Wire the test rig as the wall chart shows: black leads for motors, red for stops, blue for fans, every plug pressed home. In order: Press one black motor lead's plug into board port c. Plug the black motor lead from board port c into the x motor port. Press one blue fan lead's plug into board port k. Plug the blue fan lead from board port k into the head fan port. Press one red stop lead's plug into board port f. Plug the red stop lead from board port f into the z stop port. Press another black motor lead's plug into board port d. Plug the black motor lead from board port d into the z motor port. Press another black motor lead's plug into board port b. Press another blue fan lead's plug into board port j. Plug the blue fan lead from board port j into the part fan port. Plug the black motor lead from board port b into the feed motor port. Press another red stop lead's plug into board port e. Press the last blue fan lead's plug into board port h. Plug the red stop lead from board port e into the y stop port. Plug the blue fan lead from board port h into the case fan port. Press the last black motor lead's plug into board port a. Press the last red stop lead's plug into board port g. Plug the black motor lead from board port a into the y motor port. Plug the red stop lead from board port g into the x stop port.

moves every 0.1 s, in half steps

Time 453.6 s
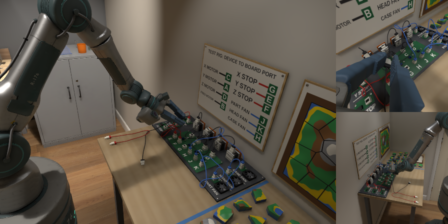C529 R522625449583555500471544415015e430513408

R536486474531540516500
R530488479532538516500
R527490483534538516500
R522492488534538516500
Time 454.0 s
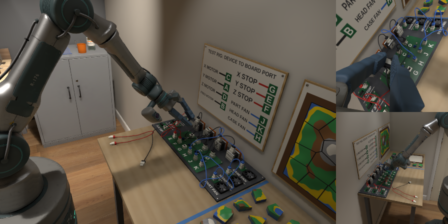C529 R529624446575566491444556439015e433513405

R518494493533538518500
R515496497533536519500
R512496500533536517500
R507498504533538517500
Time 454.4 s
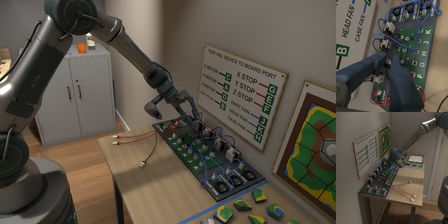C529 R532623445563577489424558471015e436513403

R502502509533538518500
R501502511533538517500
R501502513533538515500
R497504516535538517500
